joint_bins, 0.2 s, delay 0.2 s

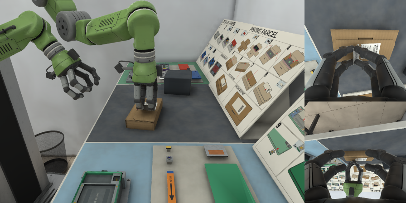R joints -55 -29 17 122 117 104 108, 360 -17 911, 62 0 -79, 0 100 0, 42, tips 19 -29 130, 18 29 131, -18 29 130, -18 -29 130. L joints -27 32 5 64 130 129 69, 549 -23 876, 0 8 -100, 2 100 8, 0, tips 19 4 144, 18 -8 146, -18 -7 146, -18 6 144. Torso joints 773. Base. Camera 673 -588 1160, -17 89 -42, 98 18 -2

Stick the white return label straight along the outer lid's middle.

128 128 128 128 128 128 128 84 128 128 128 128 128 128 128 128 128 128 128 128 133 122 130 137 138 128 127 0 128 133 131 128 121 131 128 123 130 128 134 131 128 128 128 128
